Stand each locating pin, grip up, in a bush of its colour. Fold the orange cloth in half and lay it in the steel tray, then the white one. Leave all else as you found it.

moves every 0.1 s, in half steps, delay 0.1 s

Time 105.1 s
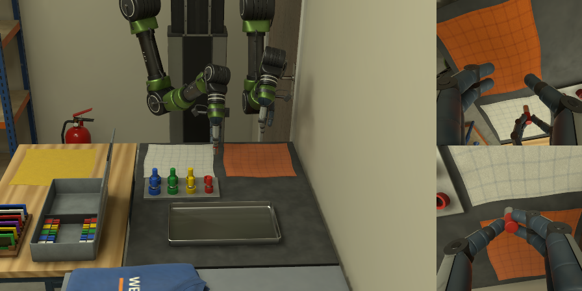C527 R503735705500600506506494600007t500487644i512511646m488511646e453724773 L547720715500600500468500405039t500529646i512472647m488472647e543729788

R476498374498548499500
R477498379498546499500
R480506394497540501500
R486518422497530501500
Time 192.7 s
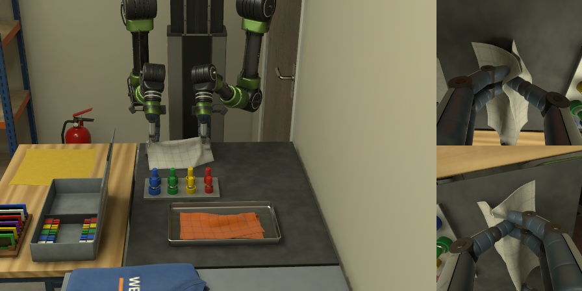C527 R448735718500600498500502600000t500497640i512506644m488503645e428730803 L493736721500600499503499400000t500504641i512493644m488494644e533730797

R502406480492502499500 L502410480490500499500
R504408476492502499500 L504412476490500499500
R506410470489500501500 L507414471489500501500
R511418459487500500500 L514422458489500501500
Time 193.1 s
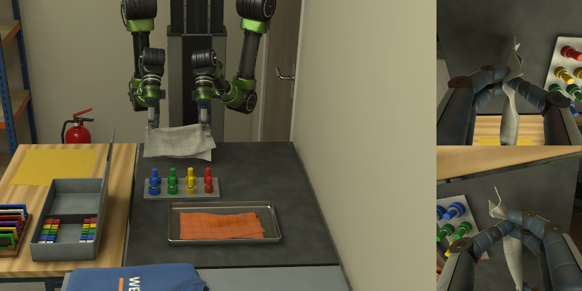C527 R448719713500600493501507600000t500497640i512506644m488503645e432730789 L493721716500600493503493400000t500504641i512493644m488494644e527728788

R520426446487500500500 L520430446487500500500
R533444426485500499500 L531446426485498499500
R542460411484500499500 L542464411484496499500
R551478401484500499500 L550480399484496499500
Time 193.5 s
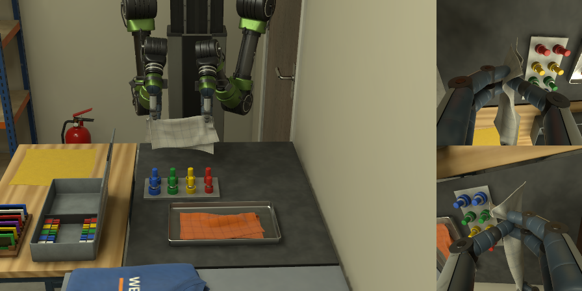C527 R452709703500599486501514599000t500497640i512506644m488503645e436727777 L496711706500599486503486401000t500504641i512493644m488494644e524725780

R555490396484498499500 L555492396484496499500
R556496394484498499500 L556496394483496501500
R556498394482498498500 L556498394483496501500
R556498394482500498500 L556500392481496500500
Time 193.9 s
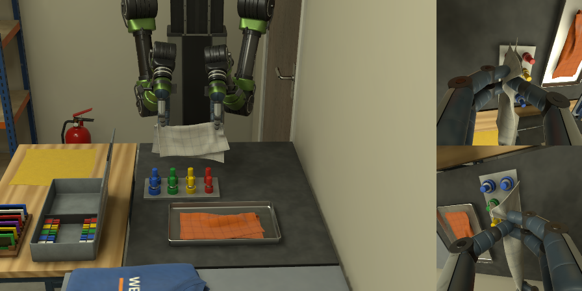C527 R461707685501597477500523597000t500497640i512506644m488503645e441724767 L506710688501597477505477403000t500504641i512493644m488494644e525723773

R556500394482500498500 L556500392481496500500
R556500392482500498500 L554502393481496500500
R556500392482498498500 L554500393481496500500
R554500393482498498500 L554500393484496499500
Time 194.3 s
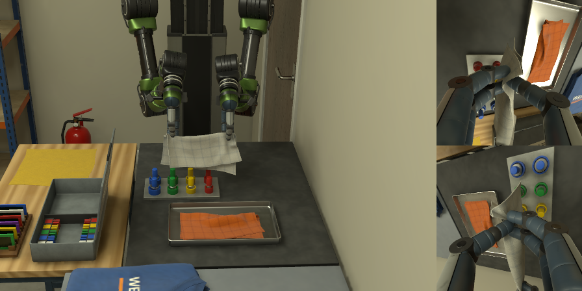C527 R471707666502595468500532595000t500497640i512505644m488504645e446720759 L515710669501595468508468406000t500504641i512493644m488494644e528721766

R554500393482498498500 L554500393484496499500
R552502393482500498500 L552502393483496501500
R550504392482498498500 L550504392481496500500
R546508393482498498500 L544506390481498500500
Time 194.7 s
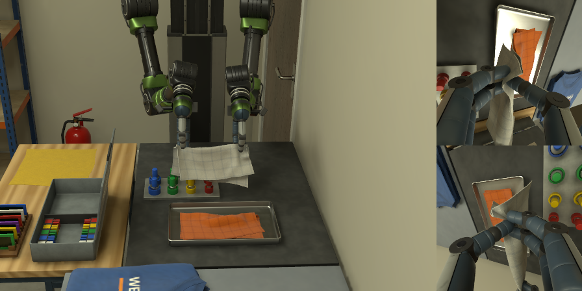C527 R481707644502591458500542591000t500497640i512505644m488504645e451713749 L525710647502591459510459409000t500504641i512493644m488494644e532716757

R539510393484498499500t500517490 L537510392482498498500
R530514396484500499500 L528514396484498499500
R521518397484500499500 L520518399485498499500
R516522400486500498500 L514520399485500499500
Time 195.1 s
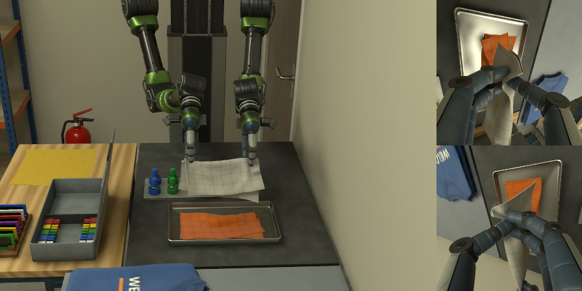C527 R486709628503588452499548588000t500497640i512505644m488504645e454707743 L531712631503587452511452413000t500504641i512493644m488494644e534712751

R510524400486500498500 L510524400485500499500
R507526401486500498500 L505526401485500499500
R505528403485500499500 L504526404487500500500
R503524415487500500500 L503524415487502500500
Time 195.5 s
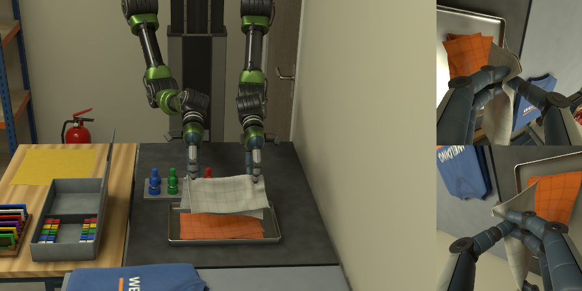C527 R488713610503584445500555584000t500497640i512505644m488504645e455699735 L533716613504584446511445417000t500504641i512493644m488494644e535705742

R503520432490500499500 L502518431490500499500
R503512459 L499512458492500499500
hold
R497500497t500517490
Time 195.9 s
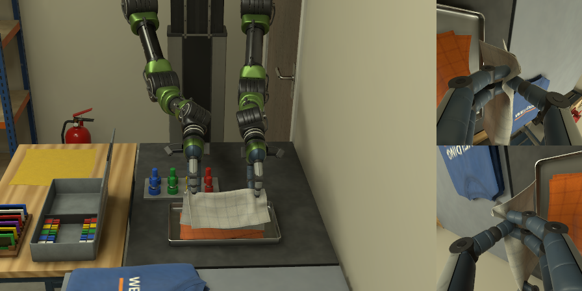C527 R489717598503581441500559581000t500498640i512505644m488504645e457689727 L534720601504581441511441420000t500504641i512493644m488494644e535696734

R497498503498498499500
hold
L499498502
hold
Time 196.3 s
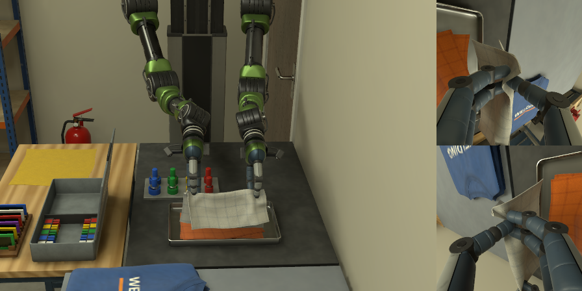C527 R489717598504581441500559581000t500498640i512505644m488504645e457689727 L533720601504581441511441420000t500504641i512493644m488494644e535696734

hold
hold
R496496505 L499494504
hold
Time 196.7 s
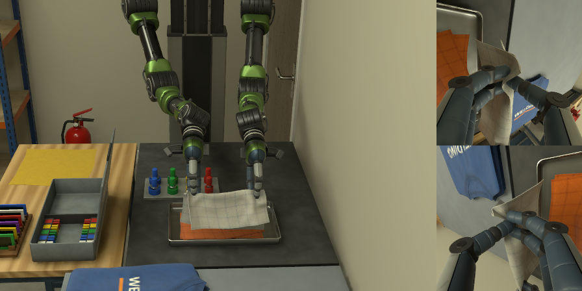C527 R489717598504581441500559581000t500498640i512505644m488504645e457689727 L533720601504581441511441420000t500504641i512493644m488494644e535696734

hold
R499496504
hold
hold
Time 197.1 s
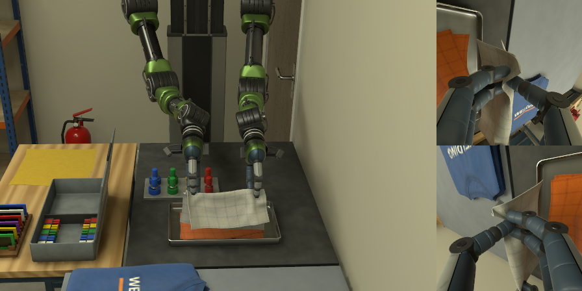C527 R489717598504581441500559581000t500498640i512505644m488504645e456690727 L533719601504581441511441420000t500504641i512493644m488494644e535696734

hold
hold
R499520497 L500514500498502499500
R499542491498502499500 L500530494499506497500
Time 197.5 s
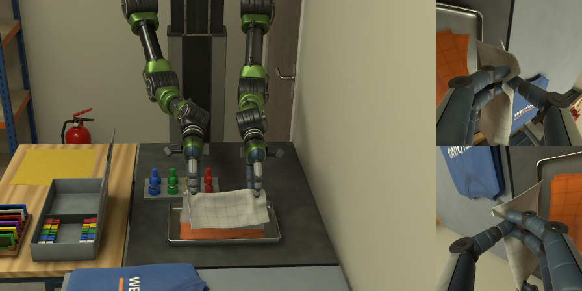C527 R489717598504580441500559581000t500498640i512505644m488504645e456690727 L533719601504580441511441420000t500504641i512493644m488494644e535696734

R499562489496502501500 L501546492497508495500
R500568494 L500550494497508495500
R499564515 L498548514
R497552535500500500500 L495544534501502498500
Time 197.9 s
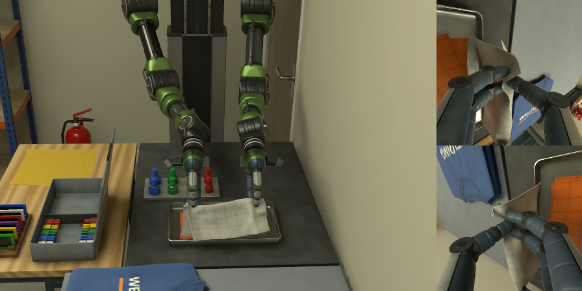C527 R489729597503580440500561580000t500498640i512505644m488504645e457688726 L533728600503580440506440420000t500504641i512493644m488494644e535697734

R495542555503500499500 L495538553
R493534561504500499500 L495536559504500499500
R494534563510500501500 L496536562510500501500
R495534561516500501500 L495536559516500501500
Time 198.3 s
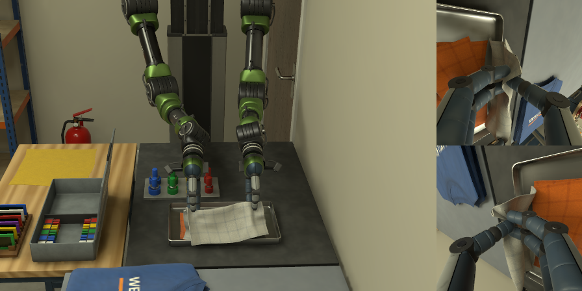C527 R488735605504581441501559581000t500498640i512505644m488504645e455696732 L533734607504581441505441420000t500504641i512493644m488494644e535703740

R495536559520500502500 L496538558521500501500
R496536558521500501500 L495538555521500501500
R496536556518500502500 L496538551518500502500
R496538551515500501500 L496540549515500501500
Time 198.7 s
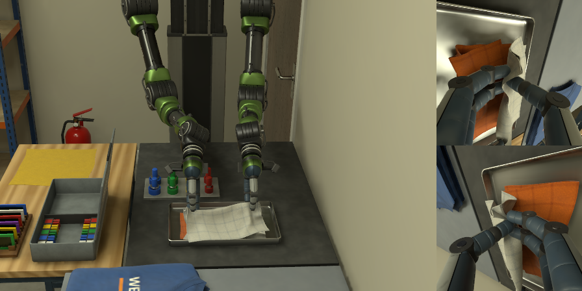C527 R488742616503587451500549587000t500498640i512505644m488504645e454704739 L532742618503587451506451413000t500504641i512493644m488494644e535709747

R497538547513500500500 L498540546513500500500
R496540545511500499500 L496540543512500502500
R496536543510500501500 L497538541510500501500
R496534539510500501500 L496536537510500501500
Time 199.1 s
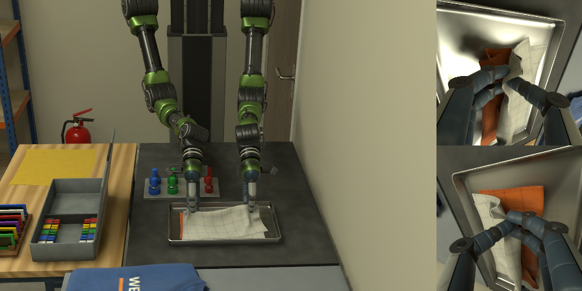C527 R487749623503590457500543590000t500498640i512505644m488504645e453708744 L532749626502591458506458410000t500504641i512493644m488494644e535712752

R498522527 L498524527
hold
hold
hold
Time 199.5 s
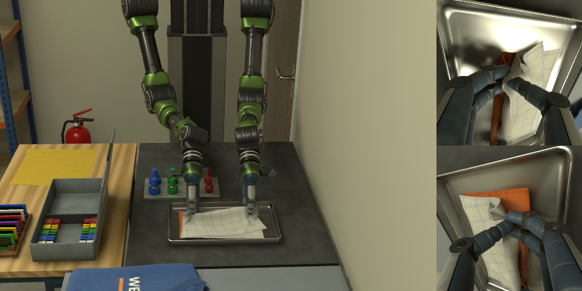C527 R487753627502592460500540592000t500498640i512505644m488504645e452710745 L531753629502592460506460408000t500504641i512493644m488494644e535714754

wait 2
L500492494
L501490485
L501488479
L499490477
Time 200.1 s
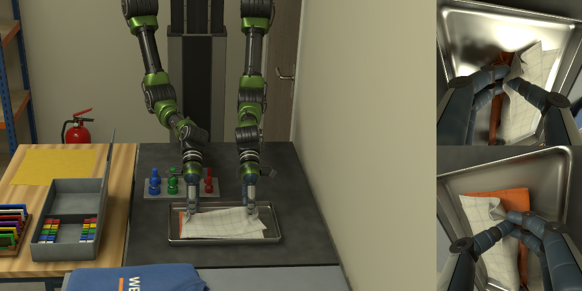C527 R487752627502592460500540592000t500498640i512505644m488504645e452710745 L531752627502592460506460408000t500504641i512493644m488494644e535712751

L499492477
L499494479
L499496485
hold
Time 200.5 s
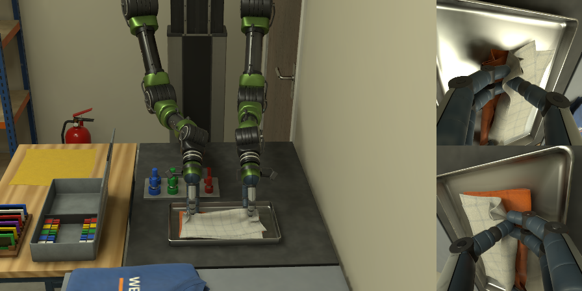C527 R487752627502592460500540592000t500498640i512505644m488504645e452710745 L531751623502592460506460408000t500504641i512493644m488494644e535709748

hold
hold
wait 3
R501494498498500499500 L501486498494498500500
R499488496496498499500 L500476494487494500500
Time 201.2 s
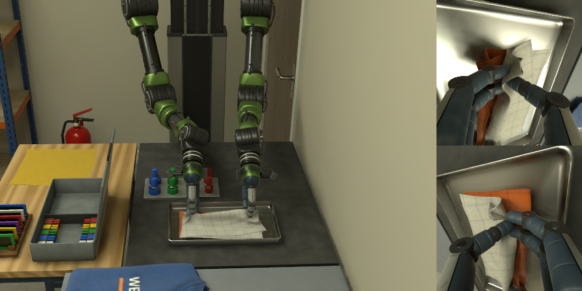C527 R487753627502592460500540592000t500498640i512505644m488504645e452710745 L531751622502592460506460408000t500504641i512493644m488494644e535709747

R501484492494498500500 L497468489482492503500
R499484491494500500500 L496468486482492503500
R499486489494500500500 L497472482481496500500
R499488489494500500500 L499474479479498499500
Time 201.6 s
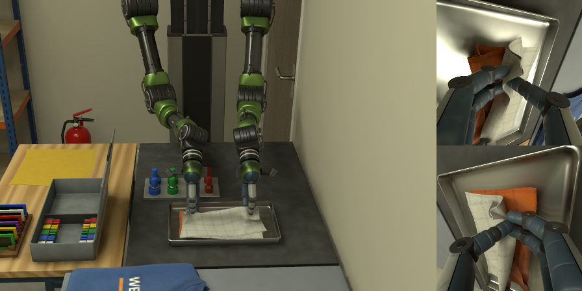C527 R487750625503590457499543590000t500498640i512505644m488504645e452709745 L531746620503588452510452413000t500504641i512493644m488494644e535710748

R501488490494500498500 L498478474480500498500
R501488492494500498500 L497478476482500498500
R499492496 L497484484485500499500
hold
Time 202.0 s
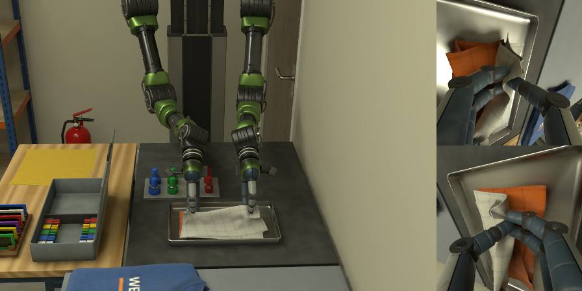C527 R488749623503589455500545589000t500498640i512505644m488504645e452709744 L531742615504582443510443418000t500504641i512493644m488494644e534710748

hold
hold
R499498502
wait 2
R499492496497500501500 L501488496
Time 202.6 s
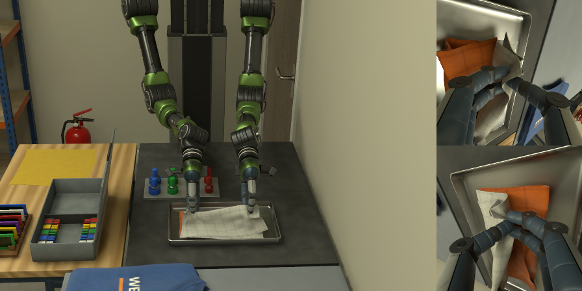C527 R487748622503589454500546589000t500498640i512505644m488504645e452709744 L531742614504580440510440420000t500504641i512493644m488494644e534710748

R499488491496500501500 L501478490498500499500
R501484484494500500500 L500474481496500501500
R500486481494500500500 L499478477494500500500
R501486479492500499500 L499482472492500499500
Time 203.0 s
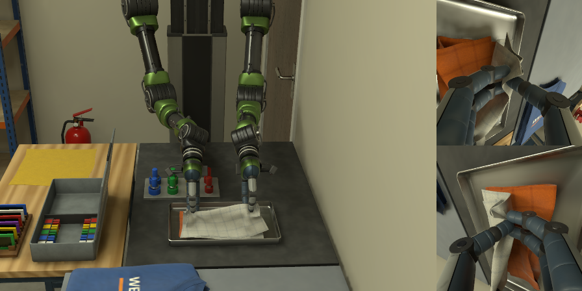C527 R488747620503587451499549587000t500498640i512505644m488504645e453707743 L531738611504579439510439422000t500504641i512493644m488494644e534708746

R501488479492500499500 L501488473490500499500
R501490485492500499500 L500492481
R500494494
hold
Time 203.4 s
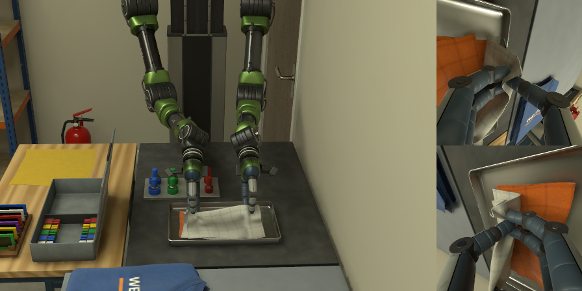C527 R488745617503585448499552585000t500498640i512505644m488504645e453706741 L531737607504576436510436424000t500504641i512493644m488494644e534706743

hold
hold
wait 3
R498502506502500501500 L499506502
R497506510 L499516502
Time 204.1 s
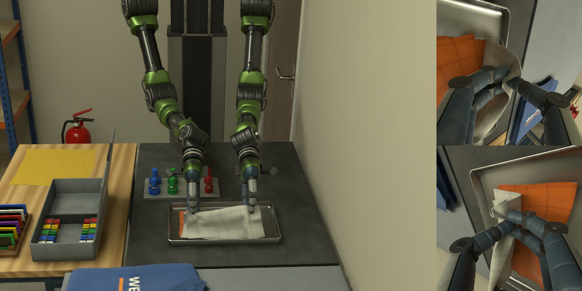C527 R488745617503585448499552585000t500498640i512505644m488504645e453706741 L531737607504576435510435424000t500504641i512493644m488494644e534706743

R498510512504500499500 L499524504
R498510514 L499528508
R498510518506500500500 L500526513504500501500
R497510522506500500500 L498526518508498501500
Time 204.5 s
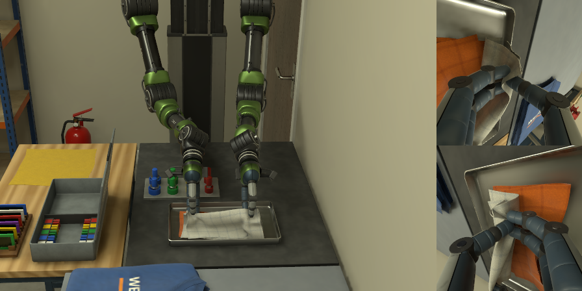C527 R488747618503586450500550586000t500498640i512505644m488504645e453707742 L531742608504576436510435424000t500504641i512493644m488494644e534706744

R499510523508500501500 L499524523510498501500
R498512525508500501500 L498524525513500500500
R498514525510500501500 L498522525513500500500
R498514525510500501500 L498520525515500501500
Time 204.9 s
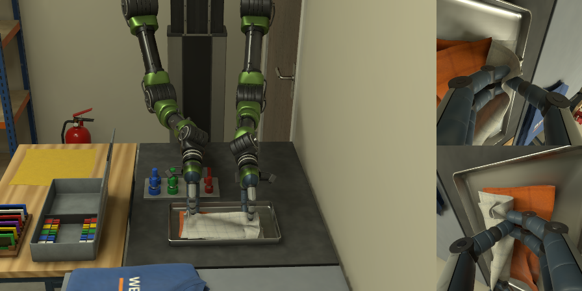C527 R488749622503588453499547588000t500498640i512505644m488504645e452708744 L531746611504580440511440421000t500504641i512493644m488494644e534707745

R498514525511500499500 L498520525514500502500
R497512522510500501500 L498520525512500502500
R499508516508500501500 L498514518508500501500
hold
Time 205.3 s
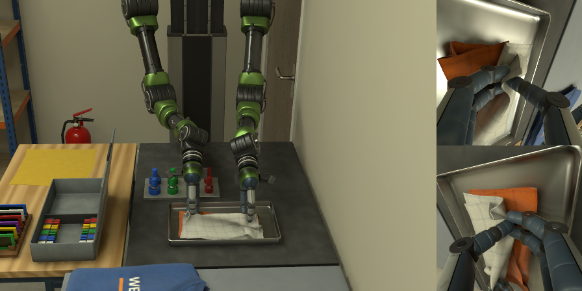C527 R487752626503591459499541591000t500498640i512505644m488504645e452709745 L530750615504585447511447416000t500504641i512493644m488494644e534708746

hold
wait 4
Rt500511495i500489495m500486493 Lt500487493i500512495m500511495
Rt500498502i500500499m500500499 L501496503t500502501i500499500m500499500
R497496501t500487505i500509502m500511501 Lt500512504i500492502m500491502
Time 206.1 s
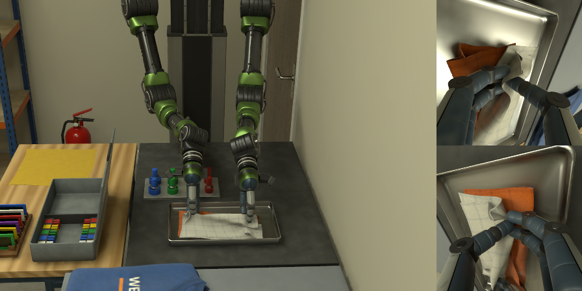C527 R487753627503592461499539592000t500497640i512506644m488504646e452709745 L530751616504585448511448415000t500504641i512493644m488494644e534708746

Rt500485505i500511502m500513501 Lt500513505i500491503m500490503
Rt500486504m500511501 Lt500513504i500491502m500491502
Rt500494501i500505501 Lt500505501i500496501m500496501
Lt500501500
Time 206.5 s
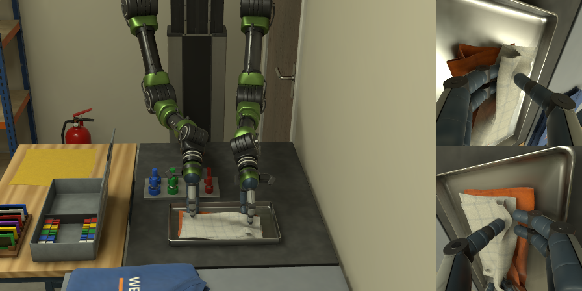C527 R487752626503592461499539592015t500483646i512515646m488515646e452709745 L530751616504585448511448415016t500518646i512484647m488484647e534708746

Rt500498500i500503500m500503500 L499496504t500502500i500498500m500498500
R499494504 L500496506t500502500
R501492504t500497500i500503500m500503500 L499494510t500503500i500497500m500497500
R500490506 L499494516
R499488508t500497500i500502500m500503500 L497492522t500502500i500497500m500497500
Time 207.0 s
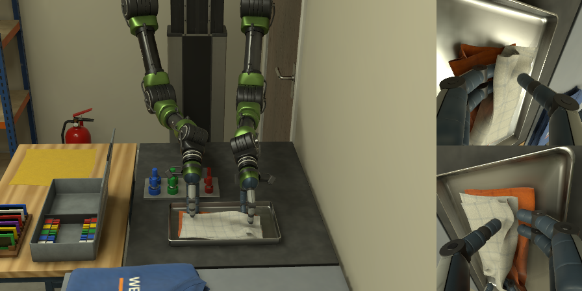C527 R487752627503592461499539592022t500480646i512519646m488518646e452710745 L530750616504585448511448415021t500520646i512481647m488482647e534709747

R498482512t500498500i500502500 L498492527t500502500
R498478514t500497500i500504500m500504500 L498492533t500503500i500497500m500497500
R498468520 L498490539
R498462525t500496500i500504500m500504500 L496488545t500503500i500497500m500496500
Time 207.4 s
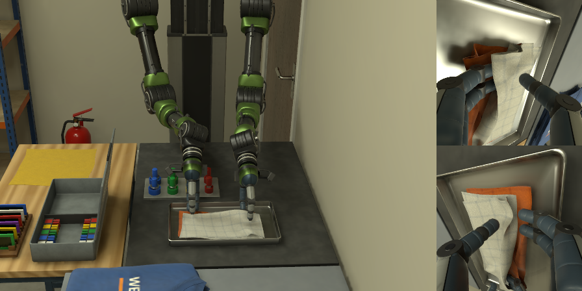C527 R487749628503592460499540592026t500478646i512521646m488521646e452710746 L530750620504585448511448416026t500522646i512479647m488479647e534712751

R497456528i500503500 L496484549m500497500
R498454531t500496500i500504500m500504500 L496478551t500503500i500496500m500496500
R496450539t500496500i500504500m500504500 L496458558t500504500i500496500m500496500
R498444546t500496500i500504500m500504500 L496438564
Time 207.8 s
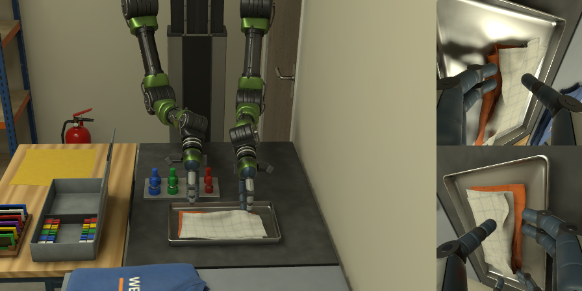C527 R487742633503592460499540592036t500473646i512526647m488526646e451713750 L530747629504585448511448416033t500526646i512475647m488475647e534718760

R496440551t500495500i500505500m500505500 L495420568t500506500i500495500m500495500
R495442555 L494414570t500503500m500497500
R496448549t500496500i500504500m500504500 L494422563t500505500i500494500m500495500
R497458541i500503500m500503500 L495436553i500496500m500496500
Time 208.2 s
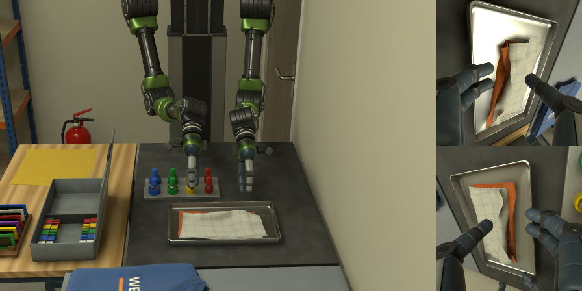C527 R486732641503592460499540592045t500468646i512531647m488531646e450716755 L529734640504585447511447416043t500531646i512470647m488471647e535722767

R498472527 L498460533
L499480516
hold
R499498502
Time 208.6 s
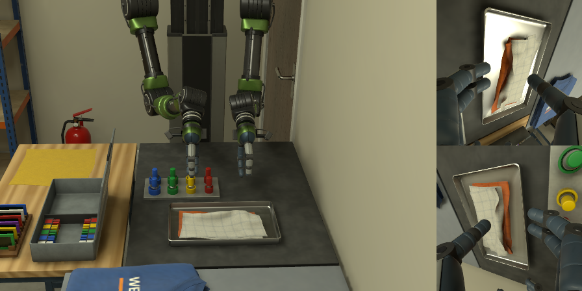C527 R486728645503592460499540592049t500466646i512533647m488533646e450717756 L528727646503585448511448416049t500534646i512467647m488467647e535722769

hold
hold
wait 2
R500500500
hold
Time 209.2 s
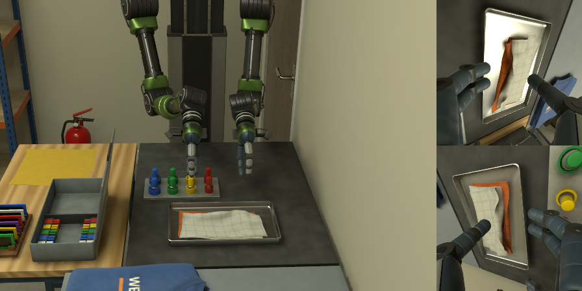C527 R486728645503592461499539592050t500466646i512533647m488533646e450717756 L528727646504585448511448415049t500534646i512467647m488467647e535722769

hold
hold
R482494523503506499500t500499500i500501500m500501500 L506494525506496502500t500501500i500499500m500499500
R460492546507510498500t500497500i500503500m500503500 L515492551511490504500t500503500i500497500m500497500
R436488574513516498500 L524488581517486506500
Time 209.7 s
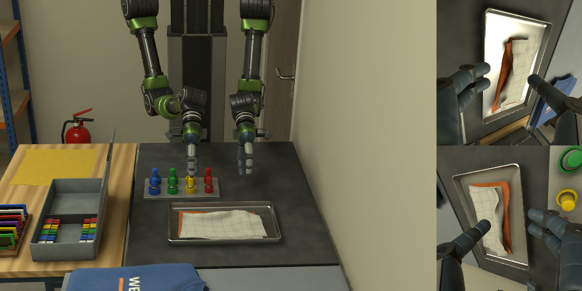C527 R485728647502592461501539592050t500466646i512533647m488533646e449718757 L529727647504586449512449415050t500534646i512467647m488467647e535723770

R422484590516518497500t500496500i500504500m500504500 L530484600521482507500t500504500i500496500m500496500
R413484600518520497500 L533484612525480508500
R409486605520522496500t500496500i500504500m500504500 L535484617525478506500t500504500i500496500m500496500
R407486604522522497500 L535484617527478507500
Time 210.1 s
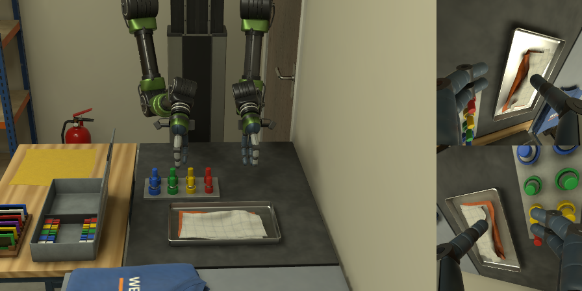C527 R473726660501595468510532594057t500462646i512536647m488536646e445721763 L534725662505591458522459412057t500538646i512464647m488464647e536725775

R409486605522522497500t500496500i500504500m500504500 L535486617527478507500t500504500i500496500m500496500
R409484605521522499500 L535484617527476509500
R409484605521522499500t500496500i500504500m500504500 L535486619527476507500t500504500i500496500m500496500
R409484605521524499500 L537484619527478507500
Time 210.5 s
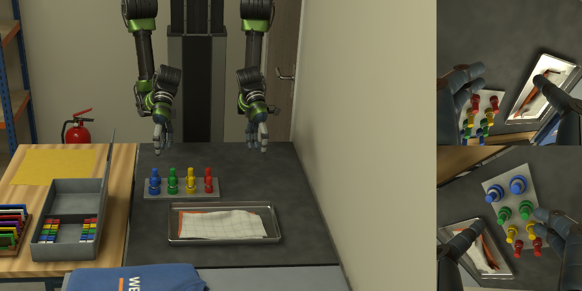C527 R458724678500598479523520595065t500458646i512540647m488540646e439725771 L540723682505596473535473410064t500541646i512460647m488460647e537727781

R406486606522524497500t500497500i500504500m500504500 L537484617529478507500t500504500i500496500m500496500
R409486605520522496500 L536484615527478509500
R413486600520520498500t500497500i500503500m500503500 L533486610527478509500i500497500m500497500
R426488583517518499500t500498500 L528488593523482506500
